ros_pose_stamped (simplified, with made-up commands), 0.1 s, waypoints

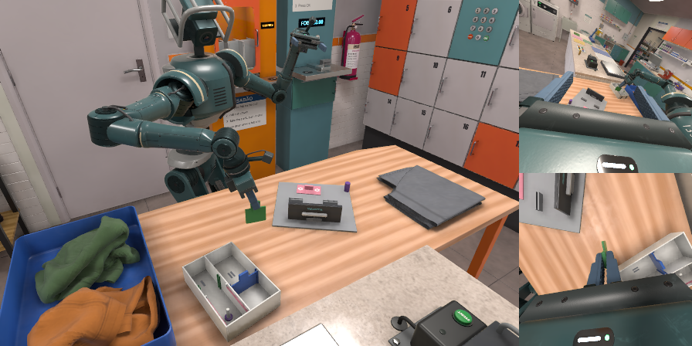R 392 -446 1019, 27 18 -95, 54 -84 0, 6. L 412 238 1337, 41 -91 -7, -89 -41 21, 110. Base. Camera 634 -1120 1536, -28 82 -50, 95 31 -2
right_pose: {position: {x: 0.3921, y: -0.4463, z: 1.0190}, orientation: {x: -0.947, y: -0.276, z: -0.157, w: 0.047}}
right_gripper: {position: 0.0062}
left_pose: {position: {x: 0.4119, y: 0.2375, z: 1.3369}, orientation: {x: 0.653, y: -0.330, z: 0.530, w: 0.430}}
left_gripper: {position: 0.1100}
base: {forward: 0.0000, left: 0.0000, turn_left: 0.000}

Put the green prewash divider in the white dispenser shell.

right_pose: {position: {x: 0.3508, y: -0.5663, z: 1.0010}, orientation: {x: -0.902, y: -0.401, z: -0.146, w: 0.063}}
right_gripper: {position: 0.0002}
left_pose: {position: {x: 0.4121, y: 0.2374, z: 1.3373}, orientation: {x: 0.653, y: -0.330, z: 0.530, w: 0.430}}
base: {forward: -0.0001, left: 0.0002, turn_left: 0.000}
